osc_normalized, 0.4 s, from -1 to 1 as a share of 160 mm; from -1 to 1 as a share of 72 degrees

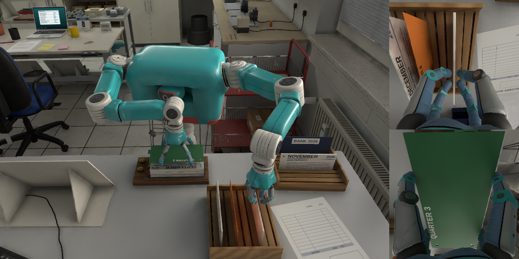R 374 71 840, 0 -1 -100, -83 56 0, 126, tips 0 -82 118, 81 0 118, 0 82 117, -81 0 117. L 585 386 882, 0 0 -100, -83 56 0, 18, tips 0 16 123, 16 0 123, 0 -16 123, -16 0 123. Base. Camera 1230 325 1583, -80 -17 -57, -19 98 -2

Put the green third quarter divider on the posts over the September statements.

[0.010, -0.002, -0.006, 0.001, -0.009, -0.003, -1.00, 0.000, 0.000, 0.000, 0.000, 0.000, 0.000, 0.006, -0.002, -0.001, 0.000, 0.000, 0.000, -0.001, -0.002, 0.004, 0.000, 0.002, 0.000, 0.72, 0.000, 0.000, 0.000, 0.000, 0.000, 0.000, 0.000, 0.000, 0.000, 0.000, 0.000, 0.000, 0.000, 0.000, 0.000]
